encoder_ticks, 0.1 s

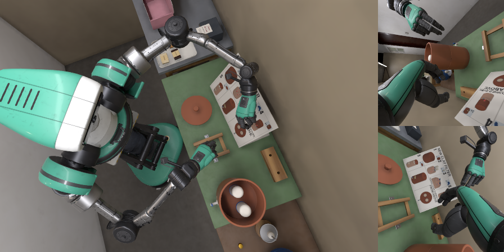R joints 62 24 -51 108 65 -70 -21, 474 68 305, 30 13 -94, 11 98 18, 52, tips 15 13 124, 24 80 125, 6 81 125, -10 40 66, -21 39 59. L joints 106 63 -97 82 133 -60 -105, 591 263 336, 57 -13 -81, 21 98 0, 31, tips 15 -24 124, 24 -70 125, 7 -69 125, -10 -40 66, -22 -39 59. Torso joints 278. Base. Camera 501 -15 1191, -16 19 -97, 93 37 -9
2757,2327,1467,3278,2788,1256,1810,52,15,13,124,24,80,125,6,81,125,-10,40,66,-21,39,59,3250,2761,945,2983,3563,1370,853,31,15,-24,124,24,-70,125,7,-69,125,-10,-40,66,-22,-39,59,278,0,0,2048

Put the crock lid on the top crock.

2716,2283,1418,3302,2701,1285,1898,52,15,14,124,24,80,125,7,80,125,-10,40,65,-21,39,60,3248,2762,948,2979,3565,1363,847,31,15,-24,124,24,-70,125,7,-69,125,-10,-40,66,-21,-39,59,278,0,0,2048
